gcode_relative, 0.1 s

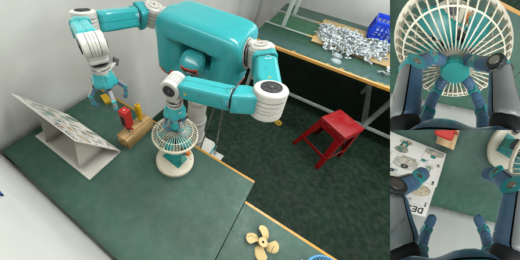R 494 -104 370, 0 0 -100, 43 90 0, 89, tips 0 -51 123, 52 0 123, 0 51 123, -51 0 123. L 391 115 272, -3 0 -100, -90 43 3, 33, tips 0 23 122, 23 0 122, 0 -23 122, -23 0 122. Base. Camera 810 422 901, -56 -29 -78, -54 84 8

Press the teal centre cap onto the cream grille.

T1 G91 G1 X0.0 Y0.0 Z0.0 A0.0 B0.0 C0.0 S89.8
T2 G91 G1 X0.3 Y-0.5 Z-3.6 A0.0 B0.0 C0.0 S18.0
T2 M100 (thumb) 0.0 -3.2 -2.0
T2 M100 (index) -5.2 1.0 -4.1
T2 M100 (middle) 0.0 4.0 -3.2
T2 M100 (ring) 4.5 1.0 -3.2
